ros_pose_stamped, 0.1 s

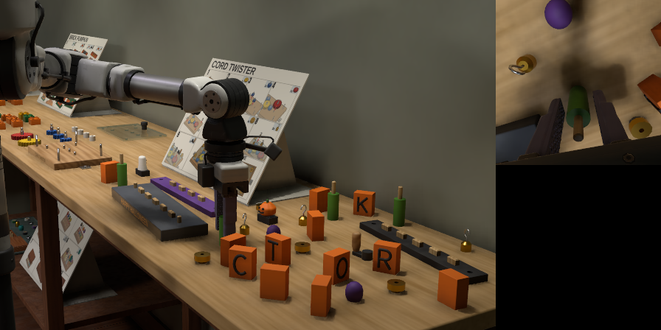R 510 250 34, 0 0 -100, 56 -83 0, 33. Base. Camera 850 -920 434, -24 94 -23, 97 25 0
pose: {position: {x: 0.5098, y: 0.2503, z: 0.0338}, orientation: {x: 0.956, y: 0.294, z: 0.002, w: 0.001}}
gripper: {position: 0.0335}
base: {forward: 0.0000, left: 0.0000, turn_left: 0.000}

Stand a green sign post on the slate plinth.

pose: {position: {x: 0.5098, y: 0.2504, z: 0.0339}, orientation: {x: 0.956, y: 0.294, z: 0.002, w: 0.001}}
gripper: {position: 0.0005}
base: {forward: -0.0002, left: 0.0001, turn_left: 0.000}
